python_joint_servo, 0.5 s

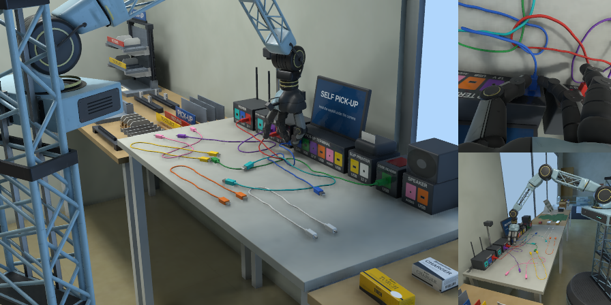R joints 27 62 12 81 -16 35 -78, 804 -256 57, 6 1 -100, 35 94 3, 9, tips 0 -18 175, 30 95 176, 0 14 177, -30 94 176. Torso joints 635. Base. Camera -932 -1194 705, 78 53 -33, 55 -83 -4
arm.servo_j([0.476, 1.089, 0.213, 1.418, -0.281, 0.608, -1.367])
arm.gripper.move(0.009)
arm.move_thumb(0.000, -0.018, 0.175)
arm.move_index(0.030, 0.095, 0.176)
arm.move_middle(0.000, 0.014, 0.177)
arm.move_ring(-0.030, 0.094, 0.176)
torso.move(0.635)
base.move(0.000, 0.000, 0.000)

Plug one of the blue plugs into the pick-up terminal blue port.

arm.servo_j([0.476, 1.088, 0.211, 1.419, -0.283, 0.597, -1.366])
arm.gripper.move(0.000)
arm.move_thumb(0.000, 0.011, 0.160)
arm.move_index(0.030, 0.096, 0.176)
arm.move_middle(0.000, -0.029, 0.150)
arm.move_ring(-0.030, 0.095, 0.177)
